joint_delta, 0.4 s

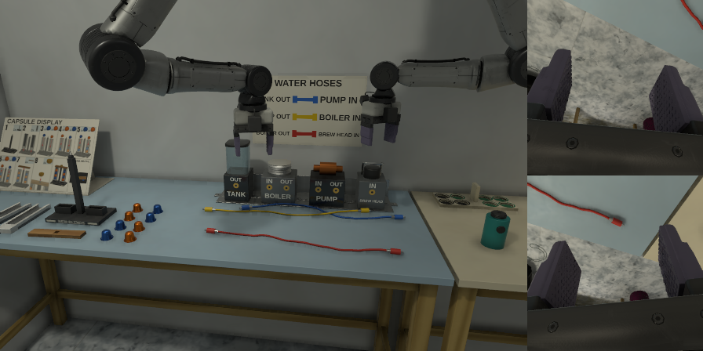R joints -12 38 -47 125 15 -88 48, 186 -181 288, 0 1 -100, 13 -99 -1, 70. L joints 4 45 -67 125 20 -84 62, 189 180 288, 0 0 -100, -15 -99 0, 70. Torso joints 750. Base. Camera -717 406 549, 91 -25 -34, -27 -96 -1

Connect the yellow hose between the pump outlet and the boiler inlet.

R500501500500499500500500 L500499500500500500500500 B531565383
